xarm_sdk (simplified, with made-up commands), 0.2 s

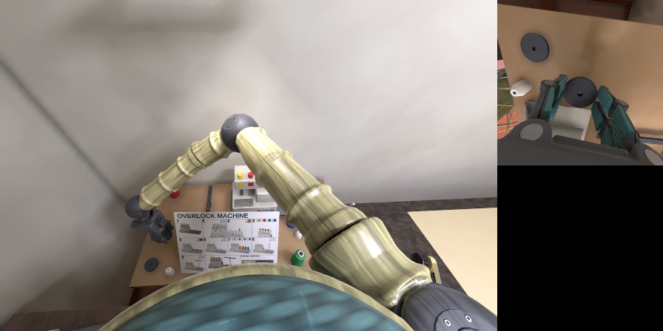R 576 279 89, -3 -9 -100, 94 -35 1, 54. Base. Head -13 46. Camera 129 -18 921, 68 -16 -72, -22 -97 0
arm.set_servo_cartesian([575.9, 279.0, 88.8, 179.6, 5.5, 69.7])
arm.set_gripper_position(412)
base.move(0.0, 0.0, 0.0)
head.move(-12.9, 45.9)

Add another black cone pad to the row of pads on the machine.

arm.set_servo_cartesian([575.9, 274.1, 143.1, 180.1, 6.1, 69.3])
arm.set_gripper_position(339)
